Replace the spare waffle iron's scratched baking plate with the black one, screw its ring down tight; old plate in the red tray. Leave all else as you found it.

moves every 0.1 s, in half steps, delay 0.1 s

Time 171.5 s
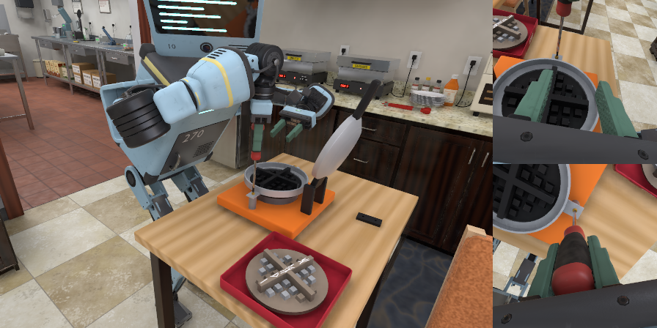C525 R510574433497600500520501402029e449546395 L531580470442539429423500563049e579576582

R500500500
hold
hold
hold
R499502502e490490498
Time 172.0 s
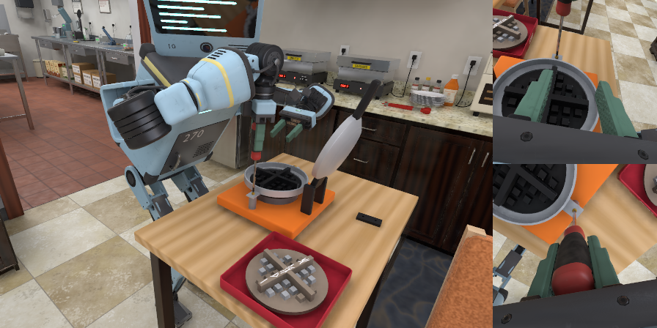C525 R510574433497600500524501403029e450546395 L530580470442539429423500563049e579576582

R497502501498500499500e489482500
R498502499e491484501
R501506498e492492499
R502510501
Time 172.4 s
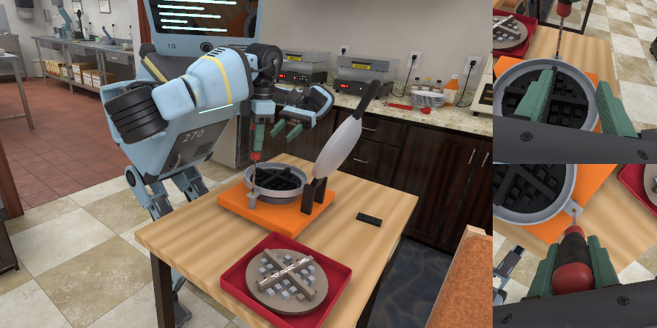C525 R510575433498600500524500403029e448544395 L530580470442539429423500563049e579576582

R500510500500518500500
R500510500500544500500
R501510498502574501500
R500510500502598501500
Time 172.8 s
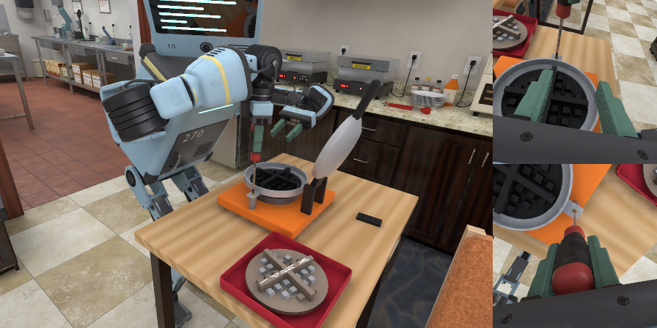C525 R510575433498600500502500400029e447543395 L530580470442539429423500563049e579576582

R500508500500608500500
R500508500500612500500
R500508500502614501500e491488501
R500508500502614501500e489482502
